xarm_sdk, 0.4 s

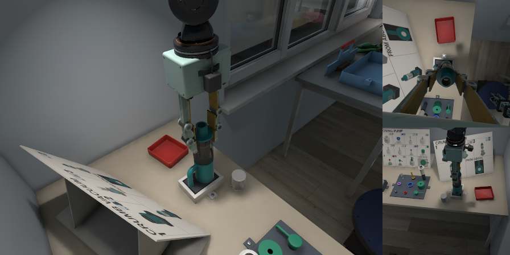R 800 -552 193, 0 0 -100, -100 6 0, 56. Camera 1076 -194 608, -43 -64 -64, -79 61 -8
arm.set_servo_cartesian([799.6, -552.2, 193.1, -180.0, 0.2, -93.6])
arm.set_gripper_position(270)

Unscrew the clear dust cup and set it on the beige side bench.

arm.set_servo_cartesian([799.6, -552.2, 194.6, -179.9, 0.2, -58.2])
arm.set_gripper_position(216)
